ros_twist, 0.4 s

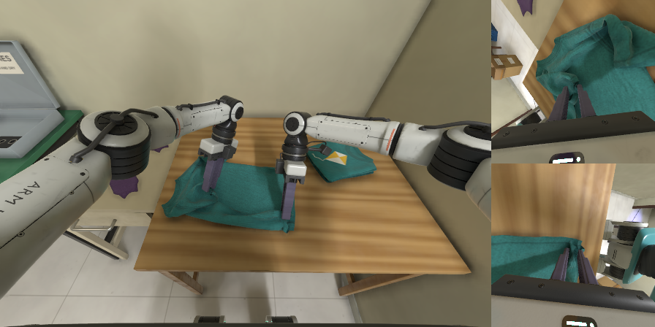R 400 -119 36, -53 7 -84, -84 10 54, 22. L 493 121 36, -40 30 -87, 71 -50 -50, 22. Base. Head 0 49. Camera 149 -1 542, 66 0 -75, 0 -100 0

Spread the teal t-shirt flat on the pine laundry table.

right_twist: {linear: {x: 0.066, y: -0.011, z: 0.074}, angular: {x: -0.03, y: -0.20, z: 0.00}}
right_gripper: {position: 0.029}
left_twist: {linear: {x: 0.032, y: -0.006, z: 0.081}, angular: {x: -0.18, y: -0.34, z: 0.17}}
left_gripper: {position: 0.025}
cmd_vel: {linear: {x: 0.000, y: 0.000}, angular: {z: 0.000}}
head: {pan: 0.00, tilt: 0.00}
